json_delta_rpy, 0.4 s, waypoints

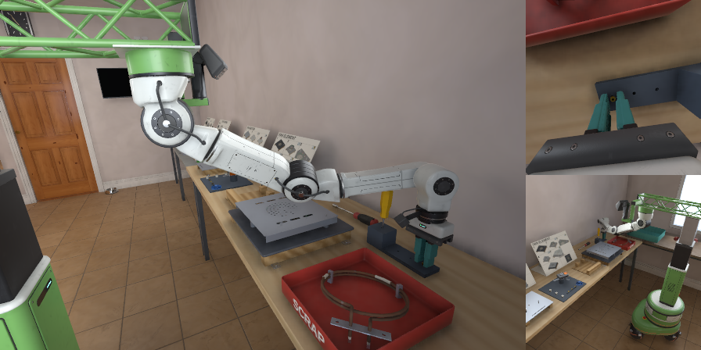R 909 -277 32, 0 0 -100, -1 100 0, 15. Base. Camera 291 -669 479, 36 89 -29, 92 -39 -5

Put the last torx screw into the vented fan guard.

{"arm": {"position": {"x": 0.1, "y": -1.0, "z": -6.4}, "grip": 0.00}, "base": {"forward": 0.3, "left": 0.0, "turn_left": 0.0}}
